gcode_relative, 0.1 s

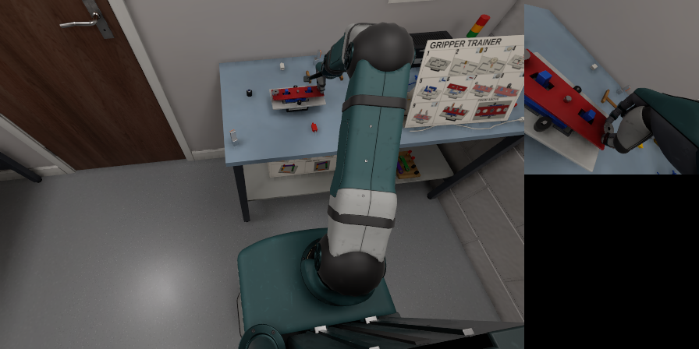R 722 -177 86, 3 -12 -99, 99 -13 4, 8, tips 10 30 124, 18 62 125, 6 45 63. Base. Camera 5 163 751, 48 -8 -87, -15 -99 0

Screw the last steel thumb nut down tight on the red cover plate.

G91 G1 X-0.8 Y0.6 Z0.0 A0.7 B0.0 C-1.2 S0.0
